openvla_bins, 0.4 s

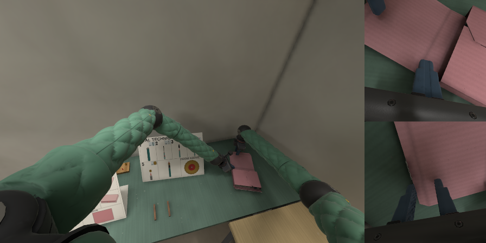R 422 233 1077, -1 80 60, -13 60 -79, 30. L 361 327 1003, 73 44 53, 16 63 -75, 0. Base. Camera 909, 0 -77 -64

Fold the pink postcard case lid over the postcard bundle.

119 121 136 115 128 128 70 126 127 129 128 128 128 1 128 128 128
